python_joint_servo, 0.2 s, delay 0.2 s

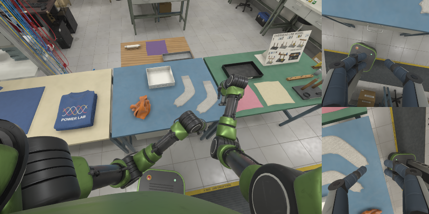R joints 13 23 89 7 -79 161, 636 -353 1038, -12 -8 -99, -99 -9 13, 39, tips 0 -29 145, 12 28 147, -12 28 147. L joints -51 7 111 7 -81 159, 391 -144 1041, 8 9 -99, 33 -94 -6, 40, tips 0 29 146, 12 -28 147, -12 -28 147. Torso joints 767. Base. Camera 119 4 1759, 51 5 -86, 9 -100 0
right.servo_j([0.233, 0.400, 1.559, 0.121, -1.386, 2.803])
right.gripper.move(0.039)
right.move_thumb(0.000, -0.029, 0.145)
right.move_index(0.012, 0.028, 0.147)
right.move_middle(-0.012, 0.028, 0.147)
left.servo_j([-0.893, 0.130, 1.929, 0.123, -1.416, 2.774])
left.gripper.move(0.040)
left.move_thumb(0.000, 0.029, 0.146)
left.move_index(0.012, -0.028, 0.147)
left.move_middle(-0.012, -0.028, 0.147)
torso.move(0.767)
base.move(0.000, 0.000, 0.000)

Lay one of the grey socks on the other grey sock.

right.servo_j([0.238, 0.388, 1.594, 0.131, -1.356, 2.930])
right.gripper.move(0.040)
right.move_thumb(0.000, -0.030, 0.146)
left.servo_j([-0.957, 0.112, 1.967, 0.161, -1.385, 2.934])
